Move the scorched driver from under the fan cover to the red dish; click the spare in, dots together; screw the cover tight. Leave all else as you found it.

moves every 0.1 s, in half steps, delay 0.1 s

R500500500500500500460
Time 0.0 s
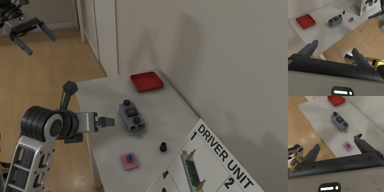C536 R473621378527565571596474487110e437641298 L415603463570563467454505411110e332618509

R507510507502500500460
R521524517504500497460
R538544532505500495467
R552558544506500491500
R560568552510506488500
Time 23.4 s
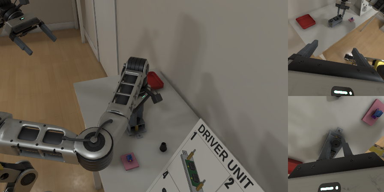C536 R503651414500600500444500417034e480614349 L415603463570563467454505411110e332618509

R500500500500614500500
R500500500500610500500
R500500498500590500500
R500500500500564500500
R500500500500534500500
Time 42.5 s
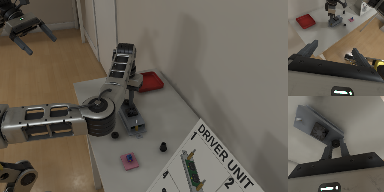C536 R493651440500600500406499534024e479606370 L415603463570563467454505411110e333618509

R500496500498550498500e500492500
R500498498498580500500
R500504500500600500500
R500504500500610500500
R500502500500612500500
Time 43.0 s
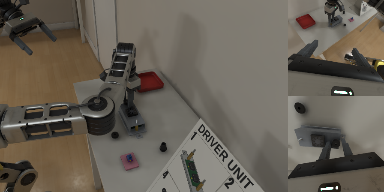C536 R493651440500600500444500583035e479606370 L415603463570563467454505411110e333618509

R500502500500614500500
R500502500500614500500
R498500500500614500500
R500500500500612500500
R500500500500612500500
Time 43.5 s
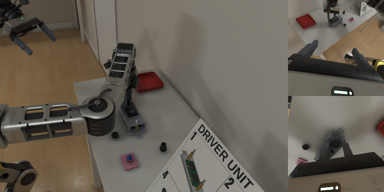C536 R493651440500600500544500590035e479607370 L415603463570563467454505411110e333618509

R500500500500614500500
R500500500500614500500
R500500500500612500500
R500500500500612500500
R500500500500614500500
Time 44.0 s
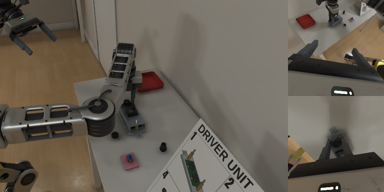C536 R493651440500600500600500508035e479607370 L415603463570563467454505411110e333618509

R500500500500614500500e502494498
R500500500500614500500
R500500500500614500500
R500500500500612500500
R500500498498612500500
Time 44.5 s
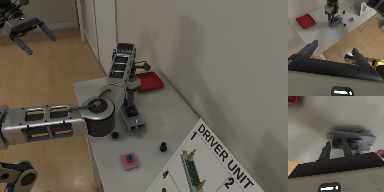C536 R493651440500600500556501417035e479607370 L415603463570563467454505411110e333619509

R500500500498614500500
R500500500500614500500
R500500500500612500500
R500500500500612500500
R500500500500614500500
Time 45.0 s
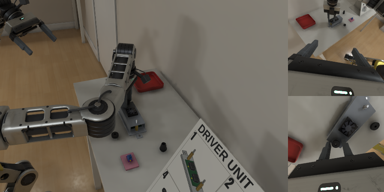C536 R493651440500600500457500409035e479608370 L415603463570563467454505411110e333619509

R500500500500614500500
R500500500500608500500
R500500500500588500500
R500500500500564500500
R500500500498536500500
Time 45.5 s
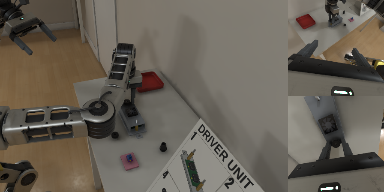C536 R493651440500600501402500479035e479609370 L415603463570563467454505411110e333619509

hold
hold
hold
R500500500500476500465
R500498500500450500500
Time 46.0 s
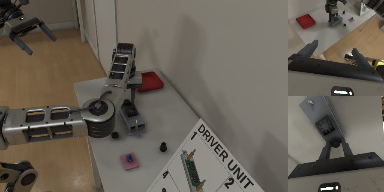C536 R493651440500600500401500488034e479609371 L415603463570563467454505411110e333619509

R500498500500422500500
R500498500500400500500
R500496500500390500500
R500496500500386500500
R500496500500386502500
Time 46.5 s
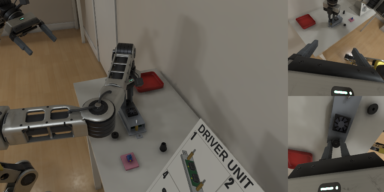C536 R493651440500600500442500419024e479608371 L415603463570563467454505411110e333619509

R500494500500386500500
R500494500500388500500
R500494500500388500500
R500494500500386500500
R500494500500386500500
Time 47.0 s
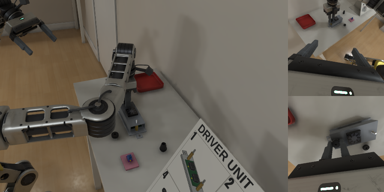C536 R493651440500600500541500409024e479608371 L415603463570563467454505411110e333619509

R500494500500386500500
R500494500500388500500
R500494500500388500500
R500494500500386502500
R500494500500386502500
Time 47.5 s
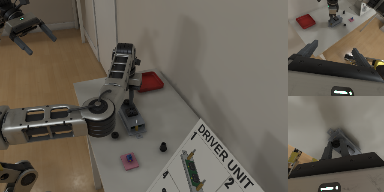C536 R493651440500600500599500489024e479608370 L415603463570563467454505411110e333619509

R500494500500386500500
R500494500500388500500
R500494500500388500500
R498494500500386500500
R498494500500386500500
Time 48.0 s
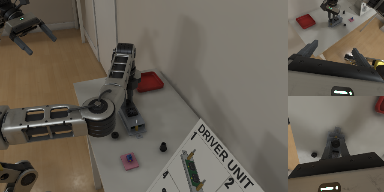C536 R493651440500600500559500580024e479607370 L415603463570563467454505411110e333619509

R498494500500386500500
R498494500500386500500
R500494500498386500500
R500494500498388500500
R500494500500388500500
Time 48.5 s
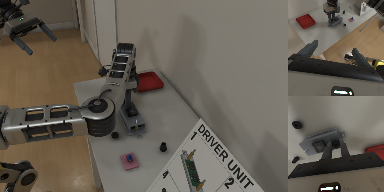C536 R493651440500600500460500592024e479607370 L415603463570563467454505411110e333619509

R500494500500390500500
R500494500500410500500
R500494500500436500500
R500496500500464500500
hold
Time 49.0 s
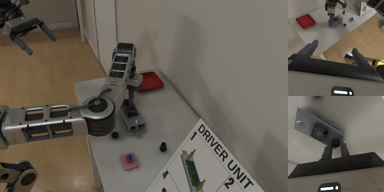C536 R493651440500600500407500536024e479607370 L415603463570563467454505411110e333619509

hold
hold
R500496500500524500511
R500496500500550500500
R500498500500578500500
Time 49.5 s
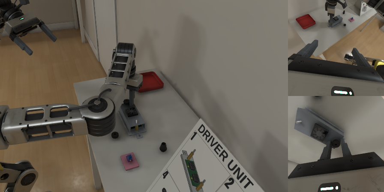C536 R493650440500600500410500544035e479607370 L415603463570563467454505411110e333619509

R498504498500600500500
R498504498500612500500e502498498
R500502498500614500500
R500502500500612500500
R500502500500612500500
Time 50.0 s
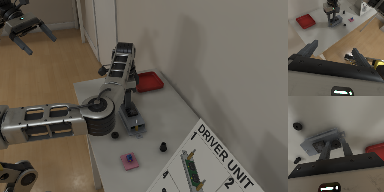C536 R493650440500600500483500599035e479606370 L415603463570563467454505411110e333619509

R500502500500614502500
R500502500500614502500
R500500500500612500500
R500500500500612498500
R500500500500614500500
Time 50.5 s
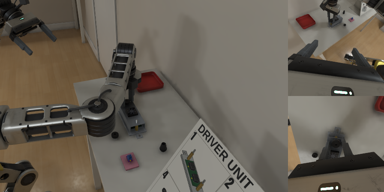C536 R493651440500600500576500565035e479607370 L415603463570563467454505411110e333619509

R500500500500614500500
R500500500500612500500
R500500500500612500500
R500500500500614500500e502494498
R500500500500614500500
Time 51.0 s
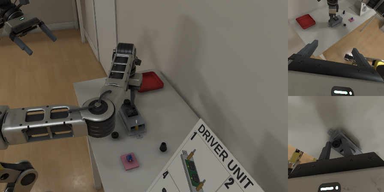C536 R493651440500600500594500467035e479608371 L415603463570563467454505411110e333619509

R500498500500614500500
R500498500500612500500
R500500500500612500500
R500500500500614500500
R500500500500614500500
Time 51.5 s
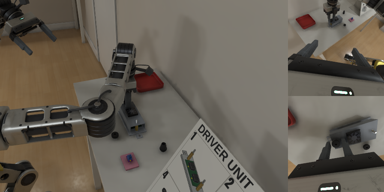C536 R493651440500600500519500402035e479608370 L415603463570563467454505411110e333619509

R500500500500612500500
R500502500498612500500
R500500500498614500500
R500500500500614500500
R500500500500610500500
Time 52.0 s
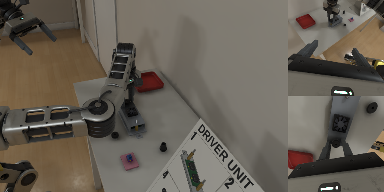C536 R493651440500600500424500435035e479609371 L415603463570563467454505411110e333619509

R500500500500590500500
R500500500500564500500
R500500500500534500500
hold
hold
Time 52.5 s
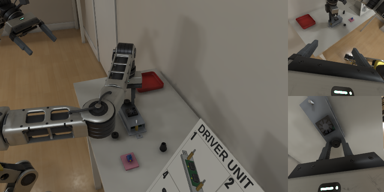C536 R493651440500600500401500490035e479609371 L415603463570563467454505411110e333619509

R500500500500474500465
R500498500500446500500
R500498500500418500500
R500498500500398500500
R500496500500388500500
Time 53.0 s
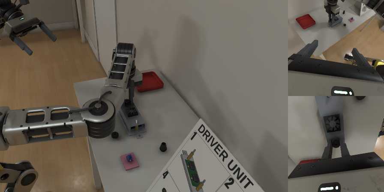C536 R493651440500600500415500447024e479609371 L415603463570563467454505411110e333619509

R500496500500386500500
R500496500500388500500
R500494500500388500500
R500494500500386500500
R500494500500386500500
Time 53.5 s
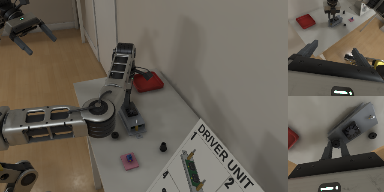C536 R493651440500600500503500400024e479608371 L415603463570563467454505411110e333619509

R500494500500386500500
R500494500500388500500
R500494500500388500500
R500494500500386500500
R500494500500386500500
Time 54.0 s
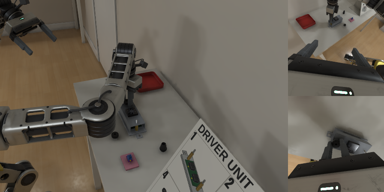C536 R493651440500600500588500452024e479608370 L415603463570563467454505411110e333619509

R500494500500390500500
R498498500500408500500
R498504500498430500500
R500502500500462500500
R500500500500486500500
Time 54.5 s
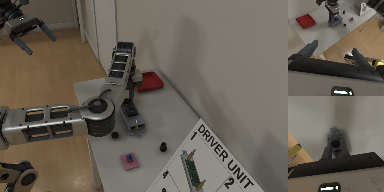C536 R493650440500600500595500531024e479607371 L415603463570563467454505411110e333619509

hold
hold
R500486500500512500500
R495472497500522500500
R476468490500528500500
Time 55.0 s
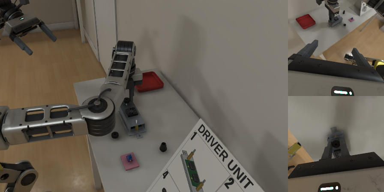C536 R493648440500600500596500529024e479607371 L415603463570563467454505411110e333619509

R454478482500532500500e504488477
R441498476500534500500
R439520474500534502500
R445542477498534502500
R454552482498534500500
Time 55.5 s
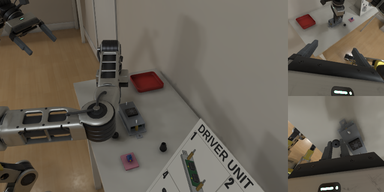C536 R480647435500600500600500499024e480606365 L415603463570563467454505411110e333619509

R469560487500534500500
R483560493500532502500
R493548497500528502500
R498532498500522500500
R500516500500514500500
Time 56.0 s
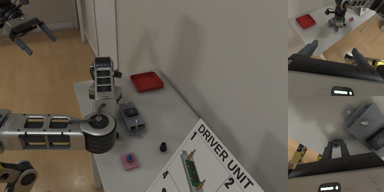C536 R474661433500600500596500471024e480613361 L415603463570563467454505411110e333619509

hold
hold
R500502500
R500502500500500498530
hold
hold
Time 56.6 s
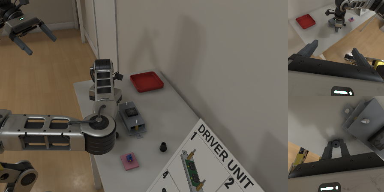C536 R474662433500600500594500467036e480614361 L415603463570563467454505411110e333619509

hold
R500496500
R500482500502502498500
R500468500503506495500
R504462499508514486500
R508466499511520480500
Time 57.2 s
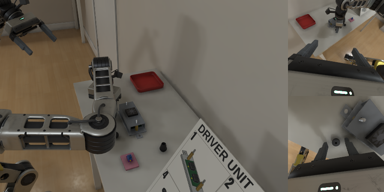C536 R474659433502600501594498465054e480612361 L415603463570563467454505411110e333619509

R514470498512524478500
R520474497512526478500
R524476496514526477500
R526478496516524477500
R528482495518522476500
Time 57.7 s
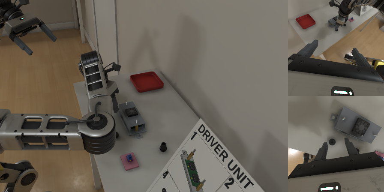C536 R478651432523597509582486445054e481609357 L415603463570563467454505411110e333619509

R530484495518522476500
R532486494519524478500
R532488494521524480500
R532492494521522480500
R532492494523520480500
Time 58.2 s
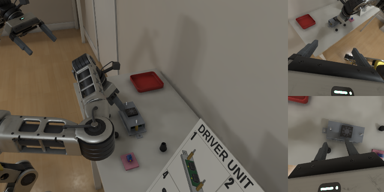C536 R486647431545587518564482426054e481609352 L415603463570563467454505411110e333619509

R532494494523520480500e498504478
R533494494525520479500e498504476
R533496494525518481500e496508478
R532500494525518481500e498512476
R530504495526516483500
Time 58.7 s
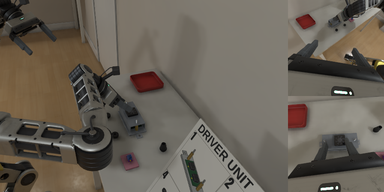C536 R495645429564572526547490412054e480610346 L415603463570563467454505411110e333619509

R526510496524514484500
R516518497514508489500
R504526499
R500518500
R500508500
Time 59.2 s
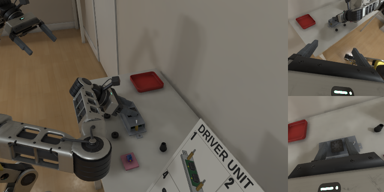C536 R500649428574560529537500407054e479614343 L415603463570563467454505411110e333619509

hold
hold
R500500500500500500460
R500500500500500500460
R500500500500500500461
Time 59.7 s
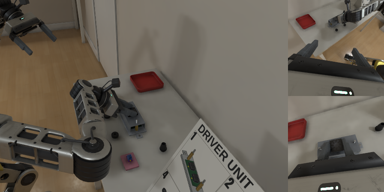C536 R500650428574560529537499407039e479615343 L415603463570563467454505411110e333619509

hold
R500496500
R500484500
R500468500
R502454502
R511446504
R535440514
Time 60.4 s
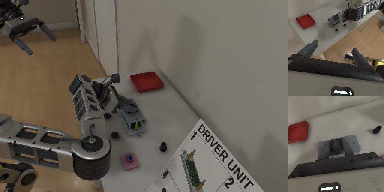C536 R500644428574560529537499407039e479613343 L415603463570563467454505411110e333619509

R563442525
R585466534e504484522
R594498538502500500500e504492524
R590534537e503510526
R579558533
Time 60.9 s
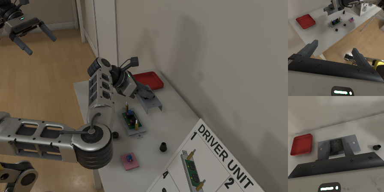C536 R517634435574560529537500407039e480608347 L415603463570563467454505411110e333619509

R554574521
R530578511
R511566506
R502546502
R498522500
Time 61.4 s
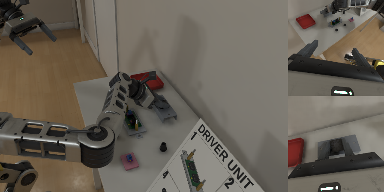C536 R530651440574560529537500407039e480615352 L415603463570563467454505411110e333619509

hold
R500502500
hold
R500502500500500500515
hold
hold
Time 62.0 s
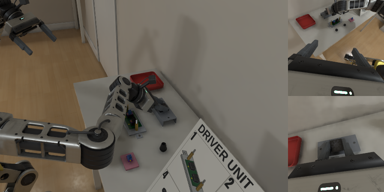C536 R530654440574560529537500407048e480617352 L415603463570563467454505411110e333619509

hold
R500496500
R498482498
R493464497
R472454489
R445454477
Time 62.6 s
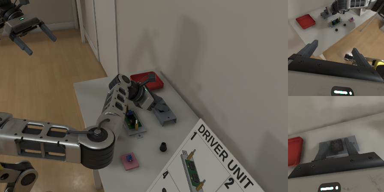C536 R529650440574560530537500407054e480615352 L415603463570563467454505411110e333619509

R425462468e499480470
R417472466
R411486465
R411492465
R413498465
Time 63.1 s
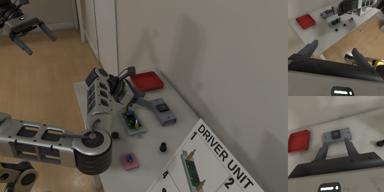C536 R510641432575560530537500407054e480612344 L415603463570563467454505411110e333619509

R417504466
R436514473
R458518483
R478514492
hold
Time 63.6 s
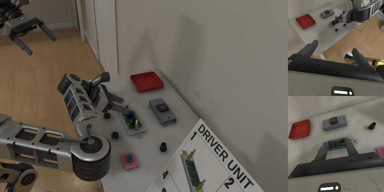C536 R492643425575560530537500407054e479613342 L415603463570563467454505411110e333619509

hold
hold
R500500500500500500469
hold
hold
hold
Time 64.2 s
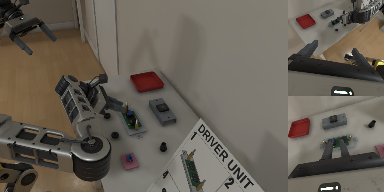C536 R490643424575560530537500407023e479614342 L415603463570563467454505411110e333619509

R510504498
R526512497e498492486
R540520495e496496476
R548522494
R541526493
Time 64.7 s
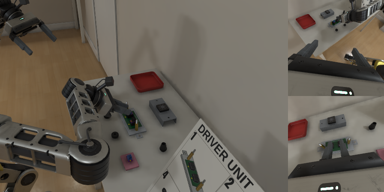C536 R497646424575560529537500407023e479613340 L415603463570563467454505411110e333619509

R526528496
R510530498
R502530500
R500524500
hold
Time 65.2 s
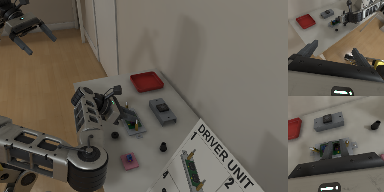C536 R501654423575560530537500407023e478615337 L415603463570563467454505411110e333619509

hold
hold
R500500500500500500477
hold
hold
hold
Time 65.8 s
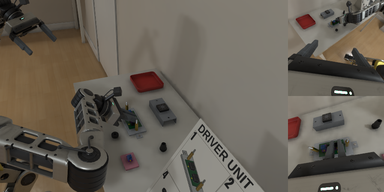C536 R501655423575560530537500407011e478616337 L415603463570563467454505411110e333619509

R500496500
R500490500
R500482500
R500476500
R501470508500498498500
R502472522500496500500
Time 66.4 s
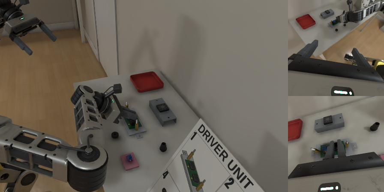C536 R502651423575560530537500407011e478615336 L415603463570563467454505411110e333619509

R508468547500492500500
R513470573500488502500
R517476595500486500500e512492569
R516484601500486500500e509490576
R516488603500484500500
